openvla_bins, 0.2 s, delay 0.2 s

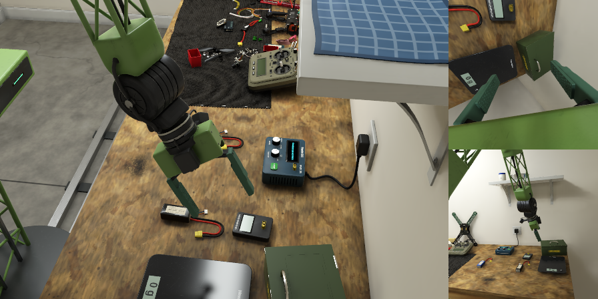R -7 89 843, 47 79 38, 88 -38 -29, 104. Camera 843, -1 -74 -67

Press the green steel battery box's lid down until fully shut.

128 128 128 128 128 128 255
